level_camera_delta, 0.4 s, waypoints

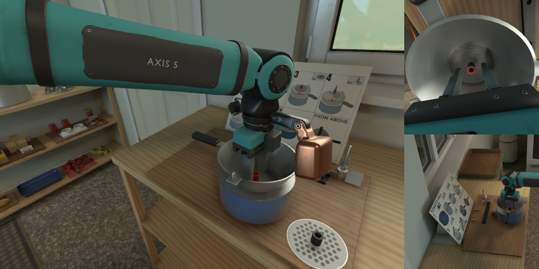R 103 321 379, 0 100 0, 75 0 66, 41. Camera 424, -3 49 87, 100 7 0

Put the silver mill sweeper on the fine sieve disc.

R538408508499500500500
